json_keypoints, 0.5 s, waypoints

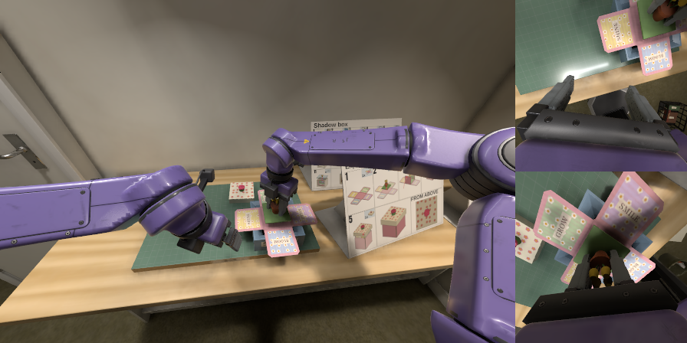R 474 -144 128, 0 0 -100, -77 -64 0, 34. L 375 32 176, 29 -17 -94, -50 -86 0, 94. Base. Camera 135 -17 538, 78 -16 -60, -20 -98 0
{"right": {"points": [473.9, -143.3, 247.6, 494.7, -126.2, 127.5, 452.9, -161.0, 127.6]}, "left": {"points": [339.5, 52.7, 288.6, 346.0, -16.9, 175.7, 403.6, 81.5, 175.8]}, "base": [0.0, 0.0, 0.000]}

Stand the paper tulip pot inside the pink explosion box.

{"right": {"points": [473.4, -142.3, 201.4, 493.2, -126.0, 81.3, 453.4, -159.1, 81.4]}, "left": {"points": [433.8, 25.5, 286.8, 449.0, -46.6, 176.2, 502.6, 54.0, 176.8]}, "base": [0.2, 0.0, 0.000]}
